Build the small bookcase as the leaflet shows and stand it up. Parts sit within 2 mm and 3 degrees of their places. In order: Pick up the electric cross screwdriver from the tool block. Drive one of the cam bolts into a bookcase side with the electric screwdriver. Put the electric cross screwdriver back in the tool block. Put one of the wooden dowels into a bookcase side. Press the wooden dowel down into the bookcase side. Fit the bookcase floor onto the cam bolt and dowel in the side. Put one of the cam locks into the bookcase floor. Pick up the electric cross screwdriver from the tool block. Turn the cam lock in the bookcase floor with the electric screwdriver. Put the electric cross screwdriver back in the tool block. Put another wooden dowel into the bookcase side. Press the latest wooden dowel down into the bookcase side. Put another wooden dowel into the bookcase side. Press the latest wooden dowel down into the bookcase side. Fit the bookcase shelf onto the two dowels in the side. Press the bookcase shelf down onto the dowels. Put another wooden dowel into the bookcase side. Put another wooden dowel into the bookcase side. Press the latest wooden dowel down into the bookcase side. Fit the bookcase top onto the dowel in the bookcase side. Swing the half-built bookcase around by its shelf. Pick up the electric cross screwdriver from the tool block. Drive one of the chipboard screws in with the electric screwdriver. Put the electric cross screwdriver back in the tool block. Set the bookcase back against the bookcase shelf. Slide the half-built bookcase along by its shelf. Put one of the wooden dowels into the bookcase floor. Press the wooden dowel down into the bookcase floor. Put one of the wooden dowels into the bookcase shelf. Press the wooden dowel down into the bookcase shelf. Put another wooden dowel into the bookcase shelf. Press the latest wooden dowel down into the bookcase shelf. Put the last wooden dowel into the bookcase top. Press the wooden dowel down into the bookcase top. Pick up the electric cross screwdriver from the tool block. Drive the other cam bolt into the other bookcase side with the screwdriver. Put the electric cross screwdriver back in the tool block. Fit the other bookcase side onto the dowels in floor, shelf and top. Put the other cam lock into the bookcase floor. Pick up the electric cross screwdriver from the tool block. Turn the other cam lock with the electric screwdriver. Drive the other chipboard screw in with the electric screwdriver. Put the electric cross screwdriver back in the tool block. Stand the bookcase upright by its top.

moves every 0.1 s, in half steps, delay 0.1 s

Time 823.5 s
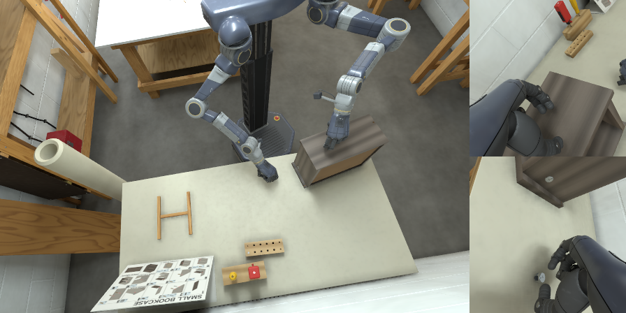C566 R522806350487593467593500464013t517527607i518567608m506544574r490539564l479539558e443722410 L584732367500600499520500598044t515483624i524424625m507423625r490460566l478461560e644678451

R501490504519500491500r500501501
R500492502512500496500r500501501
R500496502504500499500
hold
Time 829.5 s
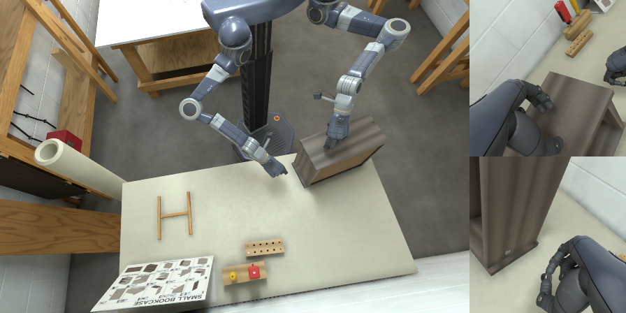C566 R540785356532593516566490426003t518534606i518558608m507545563r490542556l478541551e441710400 L584732367500600500520500598044t515483624i524424625m507423625r490460566l478461560e644678451

R527464508523516475500
R526464511523514475500t499505497i502491495r500501500
R523464509521514473500
R523462507521512473500
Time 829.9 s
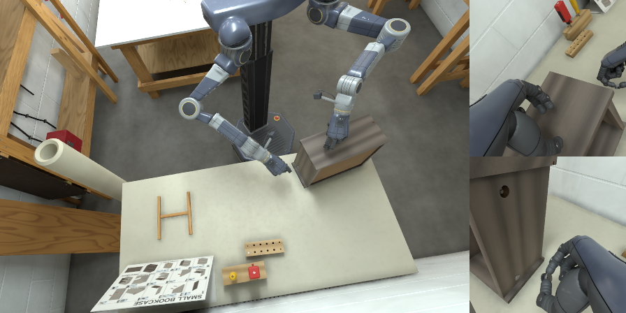C566 R546776358551582526555492417003t518534606i519558608m507545563r490542556l478541551e441714404 L584732367500600500520500598044t515483624i524424625m507423625r490460566l478461560e644678451

R523460505521512473500
R521460505520512471500
R519460506520510471500
R519458506520510471500
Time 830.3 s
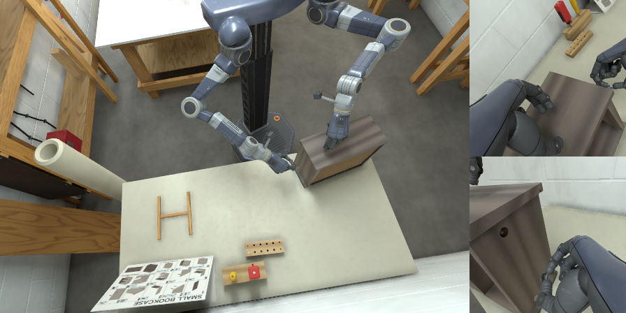C566 R552767359570564532546495411003t517534606i519558608m507545563r490543556l478541551e442723412 L584732367500600500520500598044t515483624i524424625m507423625r490460566l478461560e644678451

R517458506520510469500
R515456504518510469500e518536532
R512458502518508469500e520532528
R512462502514508472500
